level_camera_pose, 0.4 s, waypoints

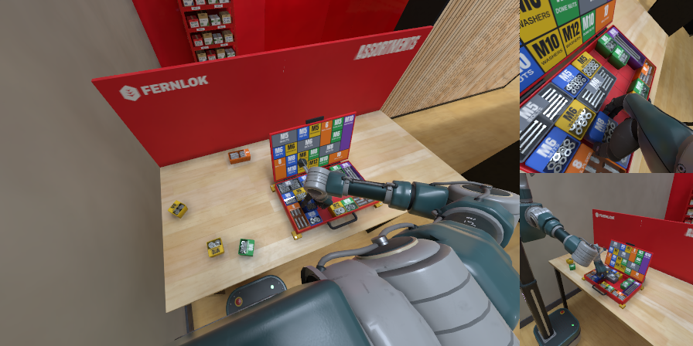R 206 664 307, -28 95 -11, 89 30 34, 49, tips 15 14 124, 24 78 126, 7 78 125, -10 43 56, -22 42 51. Base. Head -20 55. Camera 712, 0 82 57, 100 0 0
R552666327472595489589530534049t500500500i500500500m500500500r500500500l500500500 B500500500 E500500

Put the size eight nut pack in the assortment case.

R549666326472595489589530534055t500497500i500503500m500502500l501499501 E502500
